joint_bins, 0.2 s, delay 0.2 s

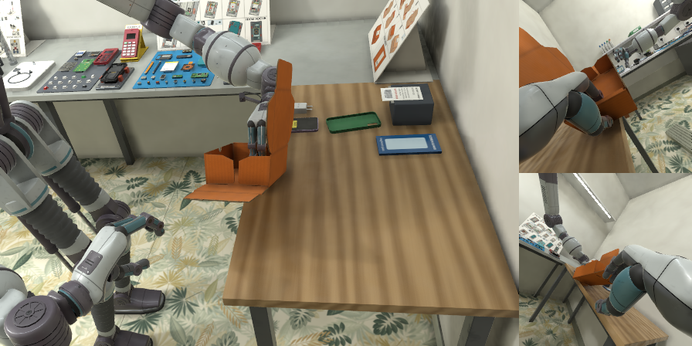R joints -10 24 28 99 117 -81 -90, 402 -377 866, 39 66 -64, 32 56 77, 54, tips 21 21 153, 30 96 155, 6 95 155. L joints 49 33 -64 72 133 -58 -100, 597 11 779, -8 -59 -80, 6 80 -60, 3, tips 23 -44 152, 30 -66 155, 6 -69 153. Torso joints 551. Base. Camera 747 -985 1531, -12 77 -62, 99 6 -11

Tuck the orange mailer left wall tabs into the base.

139 131 122 119 126 128 129 117 128 128 128 128 128 128 128 128 128 128 127 128 127 128 128 128 0 128 128 128 128 128 128 128 128 128 128 128 128 128
